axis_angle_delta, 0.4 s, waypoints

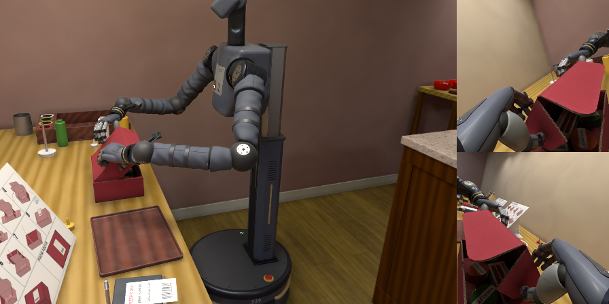R 573 -44 919, 7 57 -82, 65 59 47, 47, tips 15 16 124, 22 80 125, 4 76 125, -12 74 122, -27 77 109. L 559 198 922, 14 -58 -80, -71 50 -49, 43, tips 15 -18 124, 21 -78 126, 4 -73 125, -12 -69 122, -28 -71 109. Base. Camera 554 1522 1480, -28 -88 -37, -96 29 2

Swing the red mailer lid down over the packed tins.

right position: -0.6 0.1 -1.6; rotation: -0.97 -0.16 -0.16 14.2; gripper: 5.4; thumb: 0.0 -0.3 0.0; index: -0.1 0.4 -0.1; middle: 0.0 0.4 0.0; ring: 0.0 0.7 0.0; little: -0.1 0.7 0.0
left position: -0.6 -0.2 -1.9; rotation: 0.99 -0.04 0.11 15.8; gripper: 5.2; thumb: 0.0 0.4 0.0; index: -0.1 -0.3 -0.1; middle: 0.0 -0.7 0.0; ring: 0.0 -1.2 0.0; little: 0.0 -1.2 0.0
base: 0.0 0.0 0.0
